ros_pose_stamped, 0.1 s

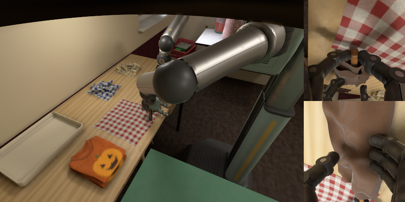R 511 80 820, 21 7 -97, -92 -33 -22, 45, tips 0 -32 145, 23 30 147, 0 31 147, -23 30 147. L 459 215 805, 12 -44 -89, 94 34 -4, 6, tips 0 13 144, 23 -84 143, 0 -11 145, -23 -87 141. Base. Camera 173 842 1446, 32 -70 -64, -91 -42 1
right_pose: {position: {x: 0.5112, y: 0.0796, z: 0.8201}, orientation: {x: -0.814, y: 0.570, z: -0.067, w: 0.090}}
right_gripper: {position: 0.0452}
right_thumb: {thumb_x: 0.0000, thumb_y: -0.0321, thumb_z: 0.1451}
right_index: {index_x: 0.0230, index_y: 0.0300, index_z: 0.1468}
right_middle: {middle_x: 0.0000, middle_y: 0.0309, middle_z: 0.1466}
right_ring: {ring_x: -0.0230, ring_y: 0.0304, ring_z: 0.1467}
left_pose: {position: {x: 0.4586, y: 0.2153, z: 0.8052}, orientation: {x: 0.554, y: 0.798, z: -0.152, w: 0.181}}
left_gripper: {position: 0.0062}
left_thumb: {thumb_x: 0.0000, thumb_y: 0.0132, thumb_z: 0.1436}
left_index: {index_x: 0.0230, index_y: -0.0842, index_z: 0.1430}
left_middle: {middle_x: 0.0000, middle_y: -0.0107, middle_z: 0.1450}
left_ring: {ring_x: -0.0230, ring_y: -0.0873, ring_z: 0.1411}
base: {forward: 0.0000, left: 0.0000, turn_left: 0.000}

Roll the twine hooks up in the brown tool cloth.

right_pose: {position: {x: 0.5111, y: 0.0796, z: 0.8175}, orientation: {x: -0.814, y: 0.570, z: -0.069, w: 0.091}}
right_gripper: {position: 0.0466}
right_thumb: {thumb_x: 0.0000, thumb_y: -0.0320, thumb_z: 0.1451}
right_index: {index_x: 0.0230, index_y: 0.0301, index_z: 0.1468}
right_middle: {middle_x: 0.0000, middle_y: 0.0320, middle_z: 0.1469}
right_ring: {ring_x: -0.0230, ring_y: 0.0337, ring_z: 0.1477}
left_pose: {position: {x: 0.4599, y: 0.2101, z: 0.8052}, orientation: {x: 0.554, y: 0.798, z: -0.152, w: 0.181}}
left_gripper: {position: 0.0000}
left_thumb: {thumb_x: 0.0000, thumb_y: -0.0029, thumb_z: 0.1363}
left_index: {index_x: 0.0230, index_y: -0.0897, index_z: 0.1393}
left_middle: {middle_x: 0.0000, middle_y: 0.0131, middle_z: 0.1324}
left_ring: {ring_x: -0.0230, ring_y: -0.0899, ring_z: 0.1398}
